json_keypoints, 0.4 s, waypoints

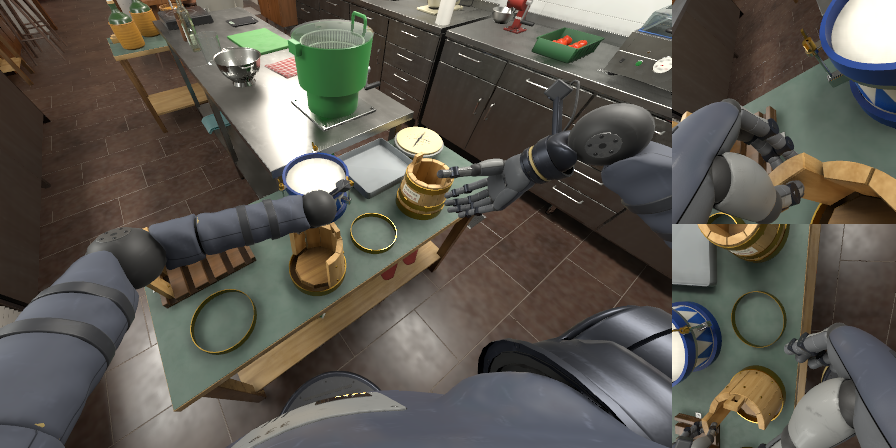R 415 -319 1176, 40 80 -45, 15 -54 -83, 96, tips 15 -12 123, 21 106 124, 4 106 125, -13 107 122, -28 104 102. L 545 -6 969, 6 4 -100, -83 -56 -7, 12, tips 15 -33 124, 24 -60 125, 6 -59 125, -10 -43 55, -22 -42 50. Base. Head -14 53. Camera 122 -17 1528, 58 -15 -80, -24 -97 0
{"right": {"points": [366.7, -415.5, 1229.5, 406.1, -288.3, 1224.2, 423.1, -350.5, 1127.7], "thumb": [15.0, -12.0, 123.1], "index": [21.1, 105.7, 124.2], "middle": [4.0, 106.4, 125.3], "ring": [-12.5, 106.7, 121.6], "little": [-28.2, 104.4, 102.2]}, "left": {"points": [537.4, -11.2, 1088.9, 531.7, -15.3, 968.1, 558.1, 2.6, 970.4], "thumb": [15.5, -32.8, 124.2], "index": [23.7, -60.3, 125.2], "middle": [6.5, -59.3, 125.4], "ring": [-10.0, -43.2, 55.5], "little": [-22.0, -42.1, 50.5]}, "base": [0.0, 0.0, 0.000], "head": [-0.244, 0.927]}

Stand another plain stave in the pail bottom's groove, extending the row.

{"right": {"points": [366.6, -416.0, 1229.5, 406.1, -288.8, 1224.3, 423.1, -351.0, 1127.8], "index": [21.1, 105.6, 124.3], "middle": [3.9, 106.3, 125.3], "ring": [-12.6, 106.7, 121.6], "little": [-28.2, 104.3, 102.2]}, "left": {"points": [539.6, -12.5, 1086.8, 536.8, -14.2, 966.4, 553.7, -3.6, 967.5], "thumb": [17.3, -54.4, 116.3], "index": [21.5, -50.9, 121.4], "middle": [5.3, -48.3, 120.4], "ring": [-10.3, -42.6, 55.6], "little": [-21.3, -41.3, 50.9]}}
